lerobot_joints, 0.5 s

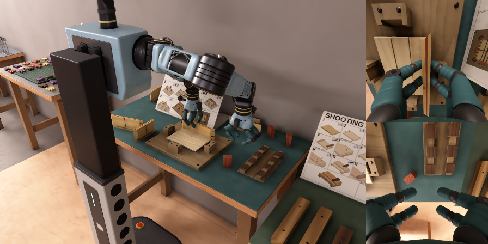R joints 75 112 -106 126 -104 63 -74, 260 -454 150, 0 0 -100, 0 -100 0, 32, tips 19 -24 109, 19 24 110, -19 24 109, -19 -25 109. L joints 69 -11 -106 67 77 -71 -98, 365 -127 78, -5 -1 -100, 100 -1 -5, 8, tips 19 11 130, 19 -13 131, -19 -13 130, -19 12 130. Torso joints 877. Base. Camera -592 -915 781, 65 58 -49, 65 -76 -4
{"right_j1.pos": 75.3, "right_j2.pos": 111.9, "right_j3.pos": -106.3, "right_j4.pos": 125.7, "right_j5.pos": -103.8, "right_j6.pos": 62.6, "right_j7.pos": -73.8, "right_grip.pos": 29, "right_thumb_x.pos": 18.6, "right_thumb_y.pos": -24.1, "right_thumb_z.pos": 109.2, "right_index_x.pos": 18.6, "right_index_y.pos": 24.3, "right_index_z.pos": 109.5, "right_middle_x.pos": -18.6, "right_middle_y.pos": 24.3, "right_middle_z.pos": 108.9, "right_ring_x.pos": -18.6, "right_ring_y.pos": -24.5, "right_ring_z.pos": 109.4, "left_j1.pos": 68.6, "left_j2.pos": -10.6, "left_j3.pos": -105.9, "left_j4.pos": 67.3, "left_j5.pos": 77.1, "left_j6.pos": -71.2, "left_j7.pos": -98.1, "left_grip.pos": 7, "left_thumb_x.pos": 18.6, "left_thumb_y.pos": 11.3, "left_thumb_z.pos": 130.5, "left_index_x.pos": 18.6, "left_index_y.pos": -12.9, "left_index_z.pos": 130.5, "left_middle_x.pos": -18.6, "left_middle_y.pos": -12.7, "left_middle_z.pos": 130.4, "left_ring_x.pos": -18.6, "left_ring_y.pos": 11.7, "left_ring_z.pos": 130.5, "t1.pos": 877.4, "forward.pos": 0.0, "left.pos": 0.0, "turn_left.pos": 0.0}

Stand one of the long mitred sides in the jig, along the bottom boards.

{"right_j1.pos": 75.3, "right_j2.pos": 111.9, "right_j3.pos": -106.3, "right_j4.pos": 125.7, "right_j5.pos": -103.8, "right_j6.pos": 62.6, "right_j7.pos": -73.8, "right_grip.pos": 29, "right_thumb_x.pos": 18.6, "right_thumb_y.pos": -24.3, "right_thumb_z.pos": 109.3, "right_index_x.pos": 18.6, "right_index_y.pos": 24.0, "right_index_z.pos": 109.1, "right_middle_x.pos": -18.6, "right_middle_y.pos": 24.5, "right_middle_z.pos": 109.0, "right_ring_x.pos": -18.6, "right_ring_y.pos": -24.4, "right_ring_z.pos": 109.0, "left_j1.pos": 69.4, "left_j2.pos": -10.4, "left_j3.pos": -106.4, "left_j4.pos": 69.2, "left_j5.pos": 75.5, "left_j6.pos": -71.2, "left_j7.pos": -95.9, "left_grip.pos": 17, "left_thumb_x.pos": 18.6, "left_thumb_y.pos": 18.7, "left_thumb_z.pos": 131.2, "left_index_x.pos": 18.6, "left_index_y.pos": -19.6, "left_index_z.pos": 130.9, "left_middle_x.pos": -18.6, "left_middle_y.pos": -19.6, "left_middle_z.pos": 130.8, "left_ring_x.pos": -18.6, "left_ring_y.pos": 18.4, "left_ring_z.pos": 130.8, "t1.pos": 877.5, "forward.pos": -0.2, "left.pos": -0.2, "turn_left.pos": 0.0}
